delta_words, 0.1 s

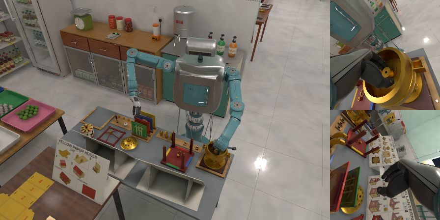R -228 1157 1321, -23 92 -33, 50 -18 -85, 28, tips 15 25 124, 20 68 125, 4 68 125. L 348 1279 1074, 0 100 0, 5 0 -100, 37, tips 15 -21 124, 21 -73 125, 4 -73 125. Base. Camera 1404, 0 64 77, 100 1 0

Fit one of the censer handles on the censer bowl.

R right 0 open 1t500500500 L up 9 close 1t500500500i500500500m500499500 B500500500
